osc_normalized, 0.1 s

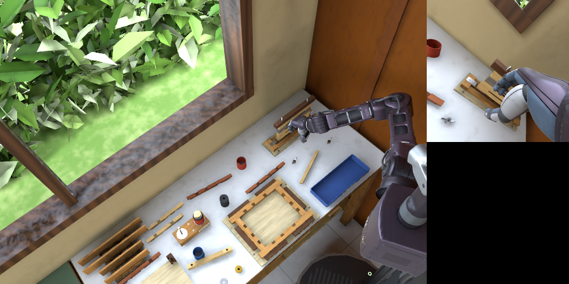R 431 -422 988, 1 -1 -100, 85 -53 2, 36, tips 13 15 104, 20 63 105, 5 64 105, -8 34 56, -17 33 50. Base. Camera 287 488 2397, 28 -46 -85, -92 -37 -10

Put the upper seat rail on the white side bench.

[0.034, -0.098, 0.065, -0.013, -0.004, 0.016, 0.12, 0.000, 0.000, 0.000, 0.000, 0.000, 0.000, 0.000, 0.000, 0.000, 0.000, 0.000, 0.000, 0.000, 0.000, 0.000, 0.000, 0.000, 0.000]
